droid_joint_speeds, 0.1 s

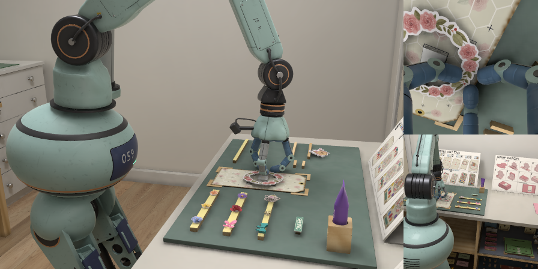R joints -9 43 109 -13 26 -61, 442 55 15, -4 -9 -100, 13 99 -9, 17, tips 0 -19 133, 14 8 132, -13 7 132. Torso joints 303. Base. Camera 588 -985 446, -28 91 -30, 96 28 -2

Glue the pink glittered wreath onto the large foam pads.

[0.01, -0.01, 0.01, 0.00, 0.01, -0.01, 0.88, 0.000, -0.025, 0.010, 0.010, 0.015, 0.005, -0.010, 0.015, 0.005, 0.000, 0.000, 0.000, 0.00]
